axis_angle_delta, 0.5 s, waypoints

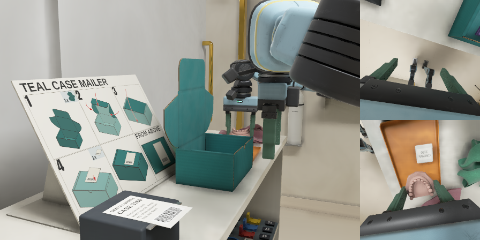R 610 -377 68, 1 -1 -100, 100 2 0, 67. L 460 108 141, 0 0 -100, 0 -100 0, 110. Base. Camera 399 792 295, 34 -93 -16, -94 -34 0

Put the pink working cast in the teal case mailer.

right position: -2.0 3.2 9.8; rotation: -0.04 0.03 -1.00 1.1; gripper: 5.8
left position: 0.0 0.0 -0.1; rotation: 0.19 0.98 0.09 0.1
